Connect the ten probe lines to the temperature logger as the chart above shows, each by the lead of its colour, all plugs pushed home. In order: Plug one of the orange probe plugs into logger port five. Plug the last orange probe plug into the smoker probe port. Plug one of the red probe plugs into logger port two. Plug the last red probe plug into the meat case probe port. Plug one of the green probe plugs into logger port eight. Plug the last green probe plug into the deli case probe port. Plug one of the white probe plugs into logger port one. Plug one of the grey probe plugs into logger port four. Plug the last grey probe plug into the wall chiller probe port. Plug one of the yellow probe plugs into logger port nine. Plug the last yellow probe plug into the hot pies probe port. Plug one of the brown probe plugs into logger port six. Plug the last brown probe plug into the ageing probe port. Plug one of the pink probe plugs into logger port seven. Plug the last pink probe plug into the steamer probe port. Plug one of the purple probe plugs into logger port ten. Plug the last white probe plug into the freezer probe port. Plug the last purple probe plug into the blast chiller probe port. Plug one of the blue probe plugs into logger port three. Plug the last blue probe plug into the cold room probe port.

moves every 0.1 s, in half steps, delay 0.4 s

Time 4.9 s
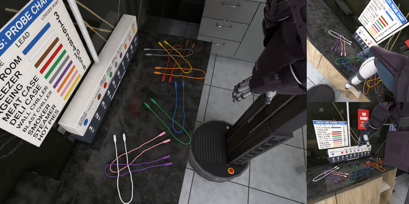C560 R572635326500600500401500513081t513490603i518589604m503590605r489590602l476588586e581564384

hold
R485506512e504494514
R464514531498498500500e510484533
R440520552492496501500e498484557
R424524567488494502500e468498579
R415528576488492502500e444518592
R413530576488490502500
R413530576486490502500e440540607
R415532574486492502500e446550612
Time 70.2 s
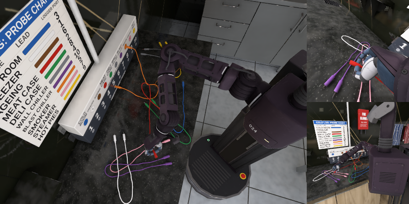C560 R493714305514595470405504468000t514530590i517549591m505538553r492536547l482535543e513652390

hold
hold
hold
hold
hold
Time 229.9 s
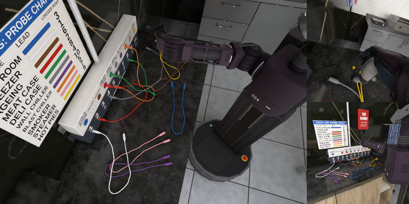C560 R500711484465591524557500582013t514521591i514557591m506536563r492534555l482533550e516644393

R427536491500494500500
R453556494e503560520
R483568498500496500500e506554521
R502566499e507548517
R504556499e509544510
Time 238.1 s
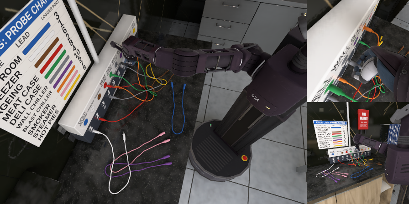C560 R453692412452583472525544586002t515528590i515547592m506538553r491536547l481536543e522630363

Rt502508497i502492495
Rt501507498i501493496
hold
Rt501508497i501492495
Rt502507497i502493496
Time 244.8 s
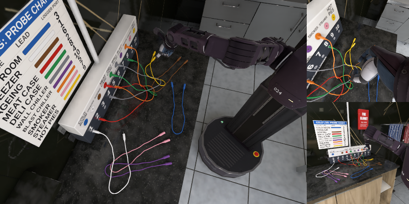C560 R499678415445581479531544584013t514521590i514558592m505536562r492533556l482533550e563614357

R505500563510462497500
R504500565512462497500
R502502568512462497500
R500502568512460499500e504480596
R502502566512460499500e511482599
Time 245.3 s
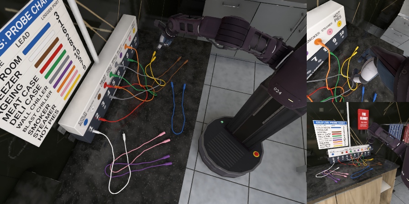C560 R500679433454584471512538592013t514521590i514558592m505536562r492533556l482533550e558608373

R501502564512462499500e512488596
R501502564511462501500e514498596
R499502565511462501500e515504593
R498502567511462501500
R496502568513462503500
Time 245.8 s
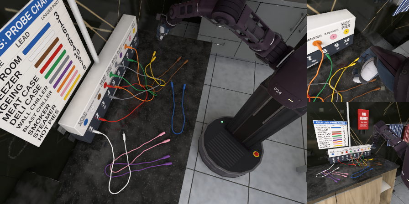C560 R500680450467588466480529594013t514521590i514558592m505536562r492533556l482533550e559603396

R495504566512462505500e509530576
R495506564512460505500e502540568
R497510563512460505500e497550563
R496518561512460505500e499556565
R495526557510462506500e499566565
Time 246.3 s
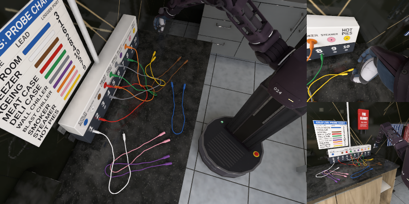C560 R499681467478591465449520584013t514521590i514558592m505536562r492533556l482533550e562604419

R495538549510462508500e498574559
R497548540510462508500e498580552
R498556530508462508500e504584553
R499560519508462508500
R500564508507466509500
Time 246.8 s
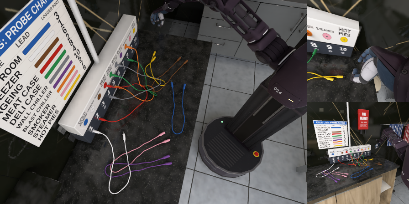C560 R498686483487593467423511562013t514521590i514558592m505536562r492533556l482533550e563616435

R501564502507472509500
R501562498504484505500
R503554497
R503532497501500502500
hold
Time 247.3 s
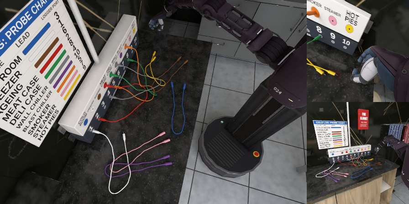C560 R497701490491595470406502535013t514521590i514558592m505536562r492533556l482533550e564636447

hold
R503498495
hold
hold
hold
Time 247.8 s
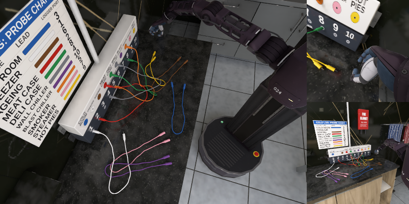C560 R497710490490595471405500530013t514521590i514558592m505536562r492533556l482533550e565646451

hold
hold
R504496493
hold
R502498493
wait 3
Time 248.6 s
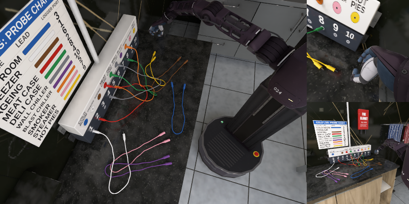C560 R497710490490595471405500530013t514521590i514558592m505536562r492533556l482533550e565645451

R499500467
R493504438
R488512412e489444474
R487526408e493466483
R490552434499502498500e497506497
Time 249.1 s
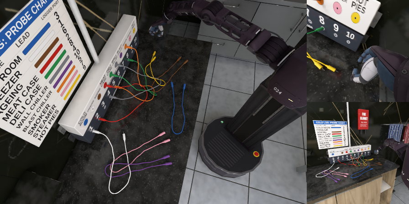C560 R497711489490595471405500530013t514521590i514558592m505536562r492533556l482533550e565645451

R496572470e499548513
R502576493
R504564499
R504546499
R503530497501500502500
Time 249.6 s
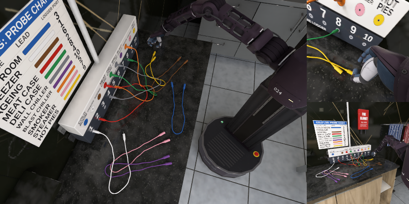C560 R494719471491595471405500531013t515521590i514558592m505536562r492533556l482533550e562636446

R503514497
hold
hold
Rm501501500
hold
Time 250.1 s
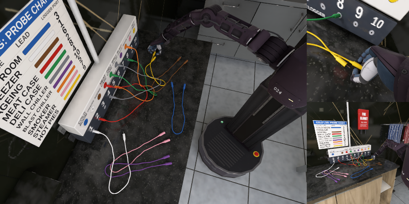C560 R493732471490595471405500531013t515521590i514558591m505536562r492533556l482533550e564648450

hold
Rt500505500i500495500
hold
Ri501495500
Ri501495500
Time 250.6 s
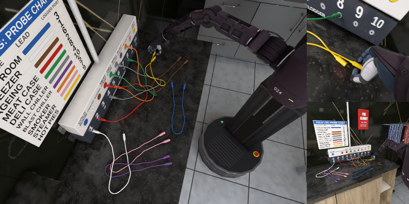C560 R493732471490595471405500531013t515521590i514557591m506537562r492533556l482533550e564649450

Ri501495500
Rt500497500i499500500m499500501
Rt500507497i501493496m499500499r500500498l500500499
Rt501516492i503485490m500500497l500500498
Rt503522488i505481486r500500497
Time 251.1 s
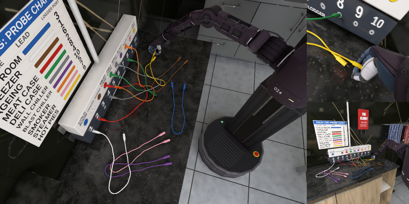C560 R493732471490595471405500531005t515526590i515550592m506537562r492533556l482533550e564649450

Rt502518490i503484489m500500497l501500498
Rt502513494i503487493m500500497r500500498l501500498
Rt501508497i501491497r500500498
Rt501506498i501493498m500500497r500500498l500500498
Rt501505498i501494497r500500498l500500498
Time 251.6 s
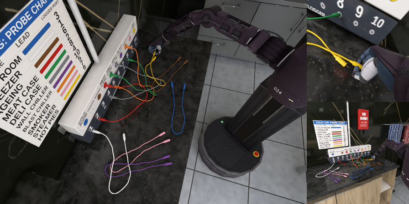C560 R493732471490595471405500531000t515529589i516547590m505537559r492533553l482533548e564649450

Rt501504498i501495497m500500498r500500498
Rt501503498i501496497m500500498r500500498l500500498
Rt501503499i501496498m500501498r500501498
Rl500501499
R504500499l500501499
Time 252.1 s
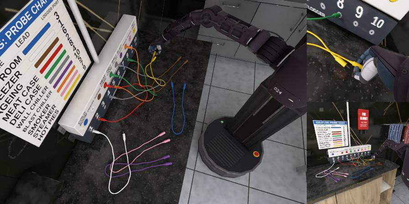C560 R493732471490595471405500531002t515528590i515547591m505537555r492533551l482533545e564649450

Rr500501499
Rt500506498i501494497l500501499
Rt500507498i501493497
Rt500508497i501492496r499501499
R503496497t501511495i502490494
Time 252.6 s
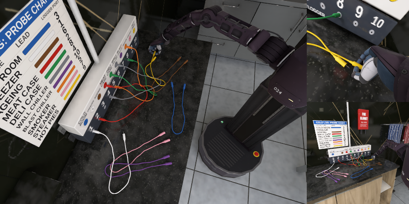C560 R493732472490595471405500531003t515527590i516548591m505538553r492534548l482534543e564649450

R512484497t501513494i502488493
R522468498500502500500t501512495i502489494r500501500
R553464504500510500500t501507497i501493496
R584472510500520500500t501506498e510424493
R604486515500528500500t502507497i501492495e504432484
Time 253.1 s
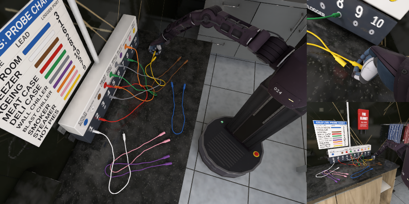C560 R494732472490595471405500531002t515528590i515547591m505538553r491535547l482535543e564649450

R611494517500532500500t502509496i502490495e490448470
R612498517499534498500t502511495i502489494e477466461
R610500515501536498500t502512494i502488493e476482465
R601502513502532499500t502514493i501487491
R595508513500528500500
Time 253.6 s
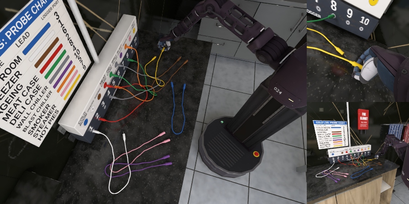C560 R511726474485595472411499545002t515528590i516547591m505538553r491536547l482535543e565633448

R580514511498522501500
R565520509499514498500
R538524504499506498500t502509496i501491495
R521526500t502505498i500494497r500500499
R506518498
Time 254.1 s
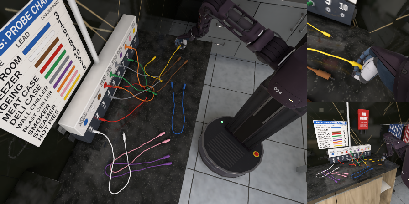C560 R536726479478595477427499568001t515528590i517547591m505538553r491536547l482535543e562628442

Ri498494496
hold
hold
hold
hold
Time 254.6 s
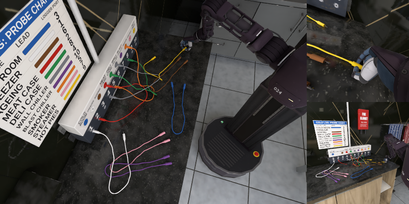C560 R543732480478595478430500571002t515528590i516547592m505538553r492536547l482535543e562633445

R498498499
hold
hold
hold
Rt500503499i500497499
Rt500501500i500499500
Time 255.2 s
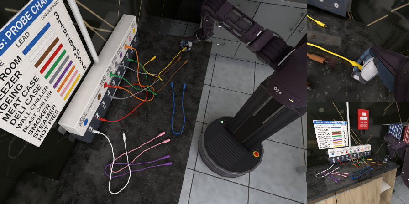C560 R543732480478595478430500571002t516527590i516547591m505538553r492536547l482535543e562633445

R499498498t500498500i500502500
Rt500496500i500504499
Rt499492499i499510499m500499502r500500501l500500501
Rt499494500m500500505r500498505l500498504
Rt499499500i499505500m500500505r500499504l500499503
Rm500500505r500498504l501498503
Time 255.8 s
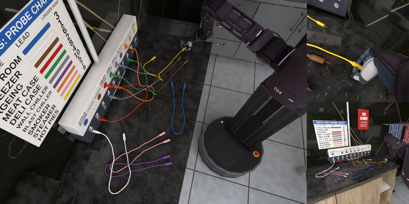C560 R543732480478595478430500571005t516526591i515549592m505538553r492536547l482535543e562632445

Rm500499504r500499504l501499504
Rm500499504
Rr500500503
hold
R501488498l500500501
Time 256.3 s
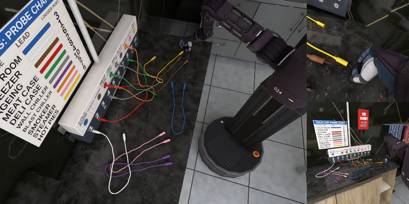C560 R543732480478595478430500571013t515521590i514557591m505537559r492534552l482533546e562632445

R502470499
R506450507
R513436517
R516434529
R517444531
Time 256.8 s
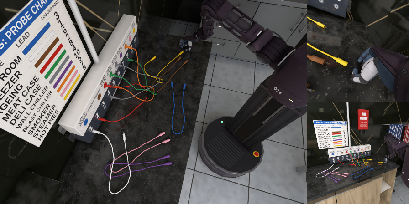C560 R543730480478595478430500571013t515522590i514557591m505536562r492534555l482532550e562632444

R513464523
R507484510
R502494501
hold
hold
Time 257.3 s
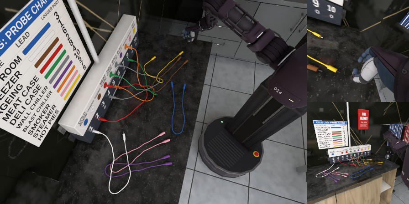C560 R546716486478595478430500571013t515522590i514557591m505536562r492534555l482532550e562625440

R501500498
Re505498505
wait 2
R475482492
R446466486500498500500
R422450480502492499500
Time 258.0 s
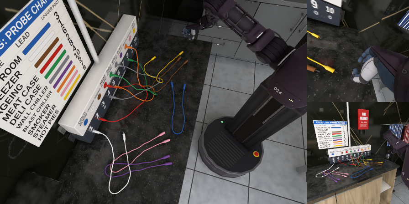C560 R546715487478595478430500571013t515522590i514557591m505536562r492534555l482532550e562624440

R409444478502486499500
R402438477500484500500
R402438477500484500500e494478472
R400436478501484502500e493486475
R400442476501484502500e488500480
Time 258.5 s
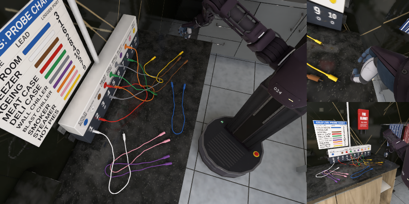C560 R537709485479595478428500569013t515522590i514557591m505536562r492534555l482532550e561619436

R406476476500484500500e481524493
R411510479500484500500
R443552489501486502500
R474576495501488502500
R495576497
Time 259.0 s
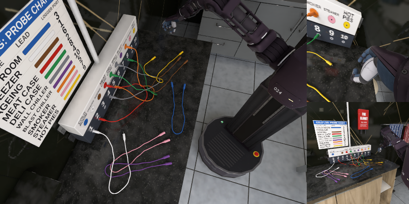C560 R512694480482595475419500559013t515522590i514557591m505536562r492534555l482532550e559615428

R503560497
R503534497
hold
hold
hold
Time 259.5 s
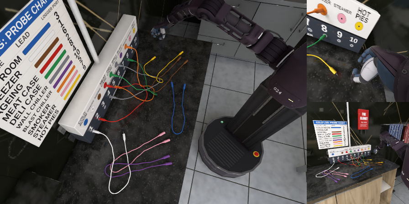C560 R499706477485595473413500549013t515522590i514557591m505536562r492534555l482532550e555627432

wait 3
R504500499
hold
hold
R503498497
hold
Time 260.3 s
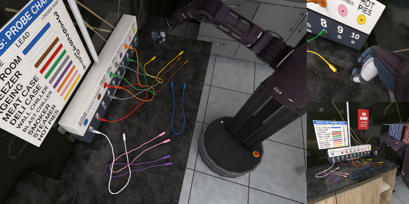C560 R499710477485595473413500549013t515522590i514557591m505536562r492534555l482532550e555629434

hold
R490500472500504500500e497492490
R476504444500512500500e493482475
R467514424500522500500
R468530422500530500500
R481554445500532500500
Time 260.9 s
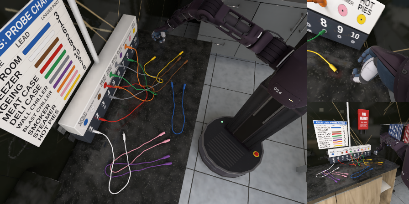C560 R499711477485595473413500550013t515522590i514557591m505536562r492534555l482532550e555629434

R495574474500526500500
R502574493500514500500
R502562499500506500500
R502544499
R504530499
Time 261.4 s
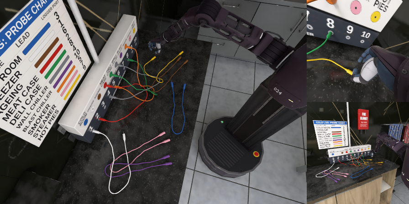C560 R492719462479595477426500567013t515522590i514557591m505536562r492534555l482532550e551627425

R504514499
hold
Rm500500501
Ri500500501
Rt499499501
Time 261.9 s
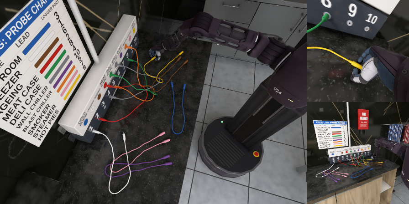C560 R492732462478595478429500570013t515522590i514557591m505536562r492534555l482532550e547640422

hold
hold
Rt500505500i501495500
hold
hold
